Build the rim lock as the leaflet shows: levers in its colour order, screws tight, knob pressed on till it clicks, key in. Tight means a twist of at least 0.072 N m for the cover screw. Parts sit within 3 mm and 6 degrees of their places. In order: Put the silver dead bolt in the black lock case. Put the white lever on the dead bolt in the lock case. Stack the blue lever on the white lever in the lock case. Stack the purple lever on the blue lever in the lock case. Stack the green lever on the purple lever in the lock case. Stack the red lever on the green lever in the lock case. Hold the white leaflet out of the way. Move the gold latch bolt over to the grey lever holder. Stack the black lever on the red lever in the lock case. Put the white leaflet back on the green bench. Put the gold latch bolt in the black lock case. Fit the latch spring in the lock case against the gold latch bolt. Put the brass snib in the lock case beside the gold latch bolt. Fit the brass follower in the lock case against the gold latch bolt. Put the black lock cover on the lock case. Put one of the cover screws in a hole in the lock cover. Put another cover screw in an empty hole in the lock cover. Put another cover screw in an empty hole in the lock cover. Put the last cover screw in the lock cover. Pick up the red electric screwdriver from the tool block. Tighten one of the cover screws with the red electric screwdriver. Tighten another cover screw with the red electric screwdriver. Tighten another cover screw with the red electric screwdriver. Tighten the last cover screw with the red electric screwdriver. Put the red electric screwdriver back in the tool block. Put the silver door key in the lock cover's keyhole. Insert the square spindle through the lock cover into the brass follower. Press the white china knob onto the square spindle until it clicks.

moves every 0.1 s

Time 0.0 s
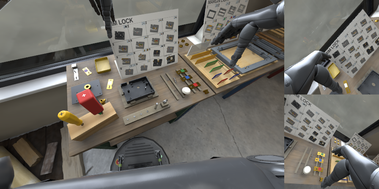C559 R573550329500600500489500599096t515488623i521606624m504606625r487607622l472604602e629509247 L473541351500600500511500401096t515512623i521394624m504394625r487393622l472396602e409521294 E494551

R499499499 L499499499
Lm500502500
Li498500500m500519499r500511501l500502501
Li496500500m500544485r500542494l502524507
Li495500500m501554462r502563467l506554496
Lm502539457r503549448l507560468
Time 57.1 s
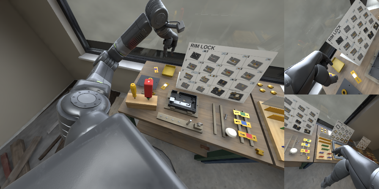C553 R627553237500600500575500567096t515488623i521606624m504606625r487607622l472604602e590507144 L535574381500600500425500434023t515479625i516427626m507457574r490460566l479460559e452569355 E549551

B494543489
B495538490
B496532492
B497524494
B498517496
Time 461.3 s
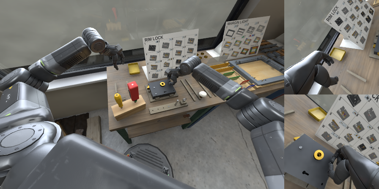C554 R547623366501599487476512596000t518536606i519555608m506545564r490542557l478542552e595572282 L462594380500600500465500406046t515483624i523423625m506423626r490460566l478461559e392562311 E521551

R501500499
hold
R500500499
R500501499
R500501498
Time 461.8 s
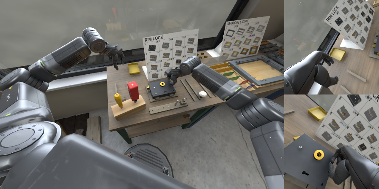C554 R547624366501599488476512596000t518536606i519555608m506545564r490542557l478542552e595572282 L462594380500600500465500406046t515483624i523423625m506423626r490460566l478461559e392562311 E521551

R501501498
R501502498
R501499499
hold
hold
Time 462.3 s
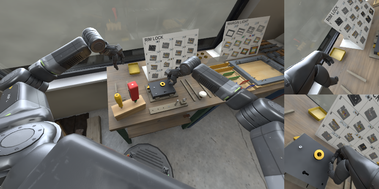C554 R547624366501599487476512596000t518536606i519555608m506545564r490542557l478542552e595572282 L462594380500600500465500406046t515483624i523423625m506423626r490460566l478461559e392562311 E521551

R500499498
hold
hold
hold
R501499499
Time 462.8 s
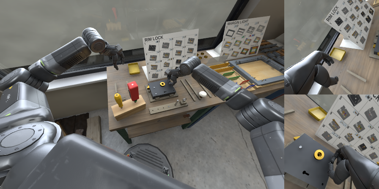C554 R547624366501599488476512596000t518536606i519555607m506545564r490542557l478542552e595572282 L462594380500600500465500406046t515483624i523423625m506423626r490460566l478461559e392562311 E521551

hold
hold
R501499498
hold
hold
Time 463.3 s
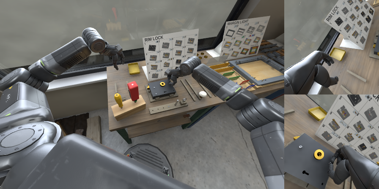C554 R547624366501599488476512596000t518536606i519555607m506545564r490542557l478542552e596572282 L462594380500600500465500406046t515483624i523423625m506423626r490460566l478461559e392562311 E521551

R500499498
hold
R500500499
R500500500
hold
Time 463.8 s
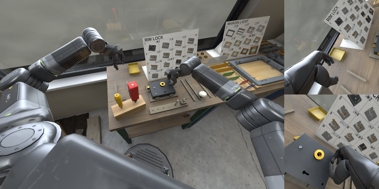C554 R547624366501599488476512596000t518536606i519555607m506545564r490542557l478542552e595572282 L462594380500600500465500406046t515483624i523423625m506423626r490460566l478461559e392562311 E521551

R501500499
R502500499
R502501498
hold
R500501498t500503499i501496498
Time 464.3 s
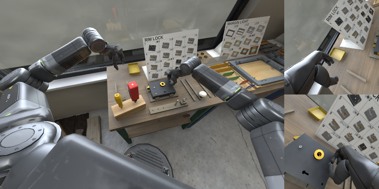C554 R547624366501599488476512596000t518536606i519555607m506545564r490542557l478542552e596573282 L462594380500600500465500406046t515483624i523423625m506423626r490460566l478461559e392562311 E521551

R500502498
hold
R501499499
hold
R500499499
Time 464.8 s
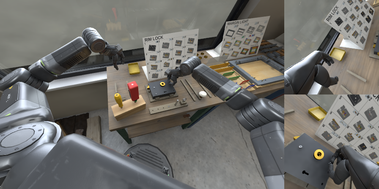C554 R547624366501599487476512596000t518536606i519554607m506545564r490542557l478542552e595572282 L462594380500600500465500406046t515483624i523423625m506423626r490460566l478461559e392562311 E521551

hold
hold
hold
hold
R501498499
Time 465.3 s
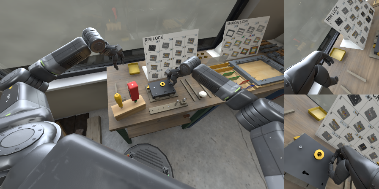C554 R547624366501599487476512596000t518535606i519554607m506545564r490542557l478542552e595572282 L462594380500600500465500406046t515483624i523423625m506423626r490460566l478461559e392562311 E521551

hold
R501498500
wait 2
R500499499
R500500499
hold
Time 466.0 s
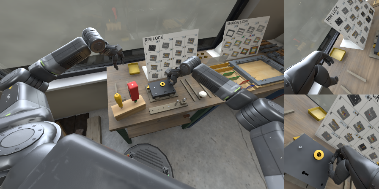C554 R547624366501599488476512596000t518535606i519554607m506545564r490542557l478542552e595572282 L462594380500600500465500406046t515483624i523423625m506423626r490460566l478461559e392562311 E521551

R501500498
R501500498
hold
R500501498
R500501498
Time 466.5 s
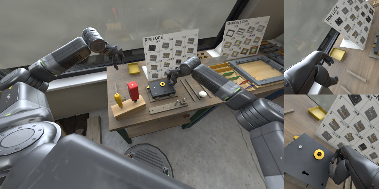C554 R547625366501599488476512596000t518535606i519554607m506545564r490542557l478542552e595573282 L462594380500600500465500406046t515483624i523423625m506423626r490460566l478461559e392562311 E521551

R500501498
R500501499
R500501499t500505497i500498499
hold
R501498499t500504498i501496498
R501498499
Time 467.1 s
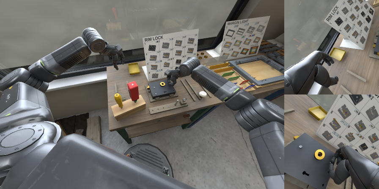C554 R547625366501599487476512596000t518536606i519555607m506545564r490542557l478542552e595573282 L462594380500600500465500406046t515483624i523423625m506423626r490460566l478461559e392562311 E521551

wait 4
Rt500502499i500498499
Rt500501500i500499500
Rt500499500i500501500
Rt500498500i500502500
Rt500497500i500503500
Ri499505500m500499504r500500502l501498502
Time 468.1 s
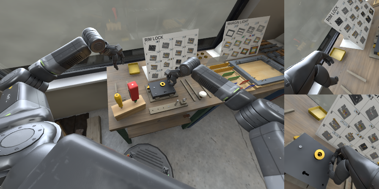C554 R547625366501599487476512596002t518534606i519558608m506545564r490542557l478542552e595573282 L462594380500600500465500406046t515483624i523423625m506423626r490460566l478461559e392562311 E521551

Rm500500506r501497504l500499503
Rm500500506r500498506l500500504
Rm500499505r500500504l500500503
Rm500499504r500501503l500500503
Rm500500502r500500502
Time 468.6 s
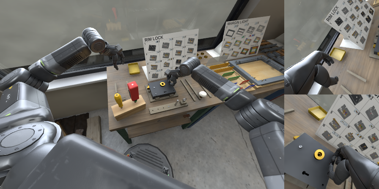C554 R547625366501599487476512596004t518533606i518561608m506543573r490541564l478540558e595573282 L462594380500600500465500406046t515483624i523423625m506423626r490460566l478461559e392562311 E521551

Rm500500501r500500502
Rm500500501r500500502
Rl501499501
R500498499
R500494499
R500488500l500499501
R501481501
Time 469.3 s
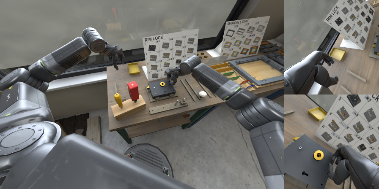C554 R547622367501599487476512596004t518533606i518561608m506543574r490541566l479539559e595572282 L462594380500600500465500406046t515483624i523423625m506423626r490460566l478461559e392562311 E521551

R500475499501499500500
R499469495501497500500
R498466487501493500500
R496468475502488500500
R494473464503483501500
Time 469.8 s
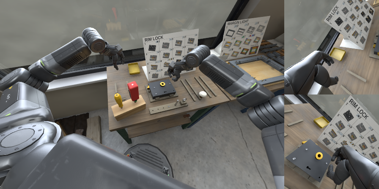C554 R545607360502600491464510593004t518533606i518561608m506543574r490541566l478539560e600567281 L462594380500600500465500406046t515483624i523423625m506423626r490460566l478461559e392562311 E521551

R493481454504479501500e529497478
R493491448504476501500
R492503447504476502500
R493516452503478502500
R494527458502480502500
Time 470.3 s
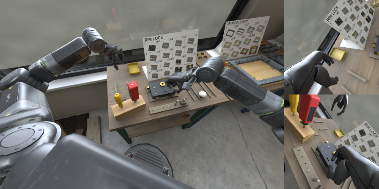C554 R542608336503600499431502572004t518533606i518561608m506543574r490541566l478539560e613570268 L462594380500600500465500406046t515483624i523423625m506423626r490460566l478461559e392562311 E521551

R495534465502484502500
R496538473501488502500
R498535482501492501500
R499528490500495500500
R500518495
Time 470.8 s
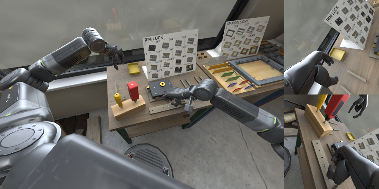C554 R540625326501600501420500560004t518533606i518561608m506543574r490541566l478539560e616579259 L462594380500600500465500406046t515483624i523423625m506423626r490460566l478461559e392562311 E521551

R500511497500499500500
R500506498
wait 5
R501499499
hold
hold
Rt499497500i499502500
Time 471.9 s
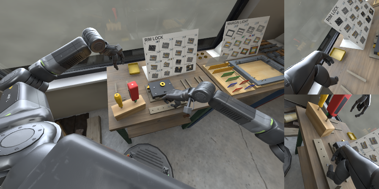C554 R540627326501600501419500559005t518533606i518561608m506543574r490541566l478539560e616581259 L462594380500600500465500406046t515483624i523423625m506423626r490460566l478461559e392562311 E521551

R501500498500500501500
R502502498t500498500
R502503498i500501500
R502504499499500500500
R501505499e500499501
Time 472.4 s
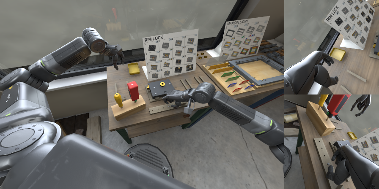C554 R540629326500600500419500559008t518530606i518563608m506543574r490541566l478539560e616581258 L462594380500600500465500406046t515483624i523423625m506423626r490460566l478461559e392562311 E521551

R501505499
R501505499
R501505499
R500505499
R500505499
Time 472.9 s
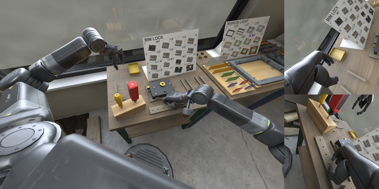C554 R540632326500600500419500559008t518530606i518563608m506543574r490541566l478539560e616582258 L462594380500600500465500406046t515483624i523423625m506423626r490460566l478461559e392562311 E521551

R500505499
R501504499
R501504499
R501505499
R500504499
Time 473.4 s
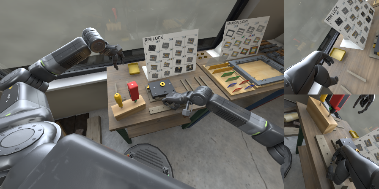C554 R540634326500600500419500559008t518530606i518563607m506543574r490541566l478539560e616583258 L462594380500600500465500406046t515483624i523423625m506423626r490460566l478461559e392562311 E521551

R501499499
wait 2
R500499498
hold
Ri499501501
Rt500504500i500497501
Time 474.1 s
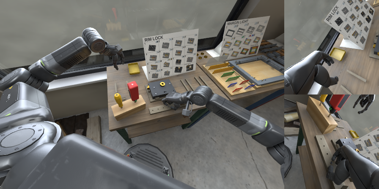C554 R540634326500600500419500559008t518530606i518563607m506543574r490541566l478539560e615583258 L462594380500600500465500406046t515483624i523423625m506423626r490460566l478461559e392562311 E521551

Rt500505500i501496500
R500500498i501495500
Ri501495500
Rt500501500i500495500
Rt500501500i500495500
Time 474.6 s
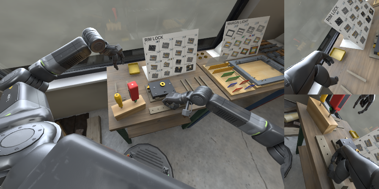C554 R540634326500600500419500559000t518536606i519557608m506543574r490541566l478539560e616583258 L462594380500600500465500406046t515483624i523423625m506423626r490460566l478461559e392562311 E521551

Rt500502500i499500500
Rt500503500i500501500
R501500499t500500499i500498499
Rt500501498i501495498m500500497r500500498l501501498
R500498500r500500497
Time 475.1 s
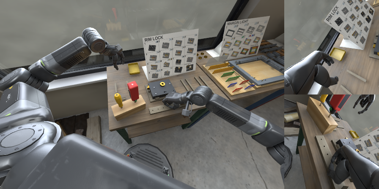C554 R540634326500600500419500559000t518536606i519556608m506543573r490541566l479539559e615583258 L462594380500600500465500406046t515483624i523423625m506423626r490460566l478461559e392562311 E521551

R501496499t500502499m500500497r500500497l501500497
R501493499m500500497r500500497l500500498
R501490499m500500497r500500497l500500498
R500488499i500497499m500500497r500500497l500500498
R500488499t500502499i500498499m500500497r500501498l500501498
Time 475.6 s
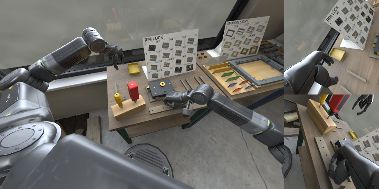C554 R540631326500600500419500559000t517536606i519555608m507544568r490540561l479540555e616582258 L462594380500600500465500406046t515483624i523423625m506423626r490460566l478461559e392562311 E521551

R500489499m500500499
R500490499t501502499
R501492499
R501494499
hold
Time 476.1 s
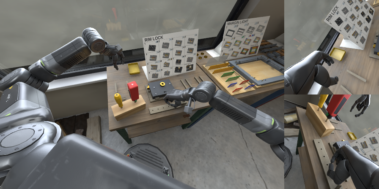C554 R540627326500600500419500559000t518535606i519555608m507544567r490541560l478541554e616580259 L462594380500600500465500406046t515483624i523423625m506423626r490460566l478461559e392562311 E521551

hold
hold
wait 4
R501493501
R502486504500499500500
R504475509
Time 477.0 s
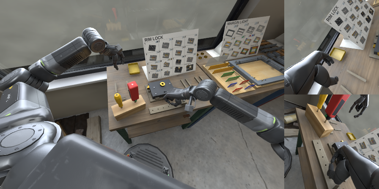C554 R540624327500600500419500559000t518535606i519555608m507544567r490541560l478541554e616579259 L462594380500600500465500406046t515483624i523423625m506423626r490460566l478461559e392562311 E521551

R506469513498498499500
R510465522497498498500
R512471530497497497500
R514485536497496496500
R515500539496496496500
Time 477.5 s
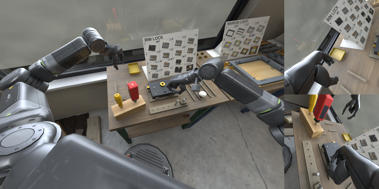C554 R545611340504600496417506555000t518535606i519555608m507544567r490541560l478541554e612571270 L462594380500600500465500406046t515483624i523423625m506423626r490460566l478461559e392562311 E521551

R514514534497497497500
R512520526498498498500t500503499r500500501l500500501
R508520515499499498500i500497499r499500500
R504516507t500504498m500501499l500500499e492502506
R502510502r500501499
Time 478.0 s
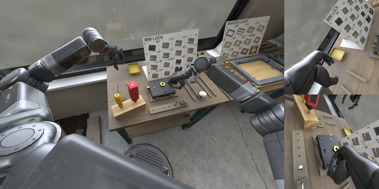C554 R550620352509599491415512551000t518536606i519555608m507544567r490541560l478541554e603572277 L462594380500600500465500406046t515483624i523423625m506423626r490460566l478461559e392562311 E521551

R501504500t500503499i500498499l501500499
R500502499m500500501l501500501
Rr500500501
R501499499
hold
hold
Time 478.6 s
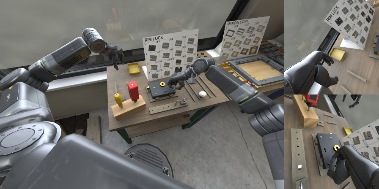C554 R551621352509599492415512552000t517536606i519555608m507544567r490542560l479541555e603572277 L462594380500600500465500406046t515483624i523423625m506423626r490460566l478461559e392562311 E521551

hold
hold
R501501497
R502502496
R502502497
R502501499
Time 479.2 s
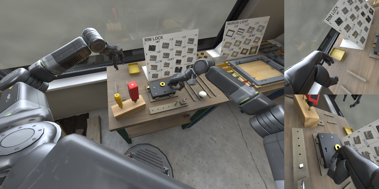C554 R551622351509599492415512552000t517536606i519555608m507544567r490542560l479541555e604573276 L462594380500600500465500406046t515483624i523423625m506423626r490460566l478461559e392562311 E521551

R501501500500499500500
hold
R500499499500500500500
hold
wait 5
R500500499
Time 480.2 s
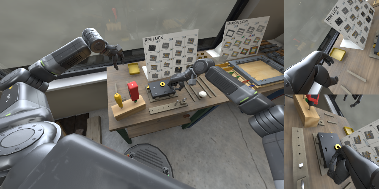C554 R551623352509599492415512551000t517536606i519555608m507544567r490542560l479541555e603573276 L462594380500600500465500406046t515483624i523423625m506423626r490460566l478461559e392562311 E521551

hold
hold
R500499499
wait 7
R501499500
R501500500
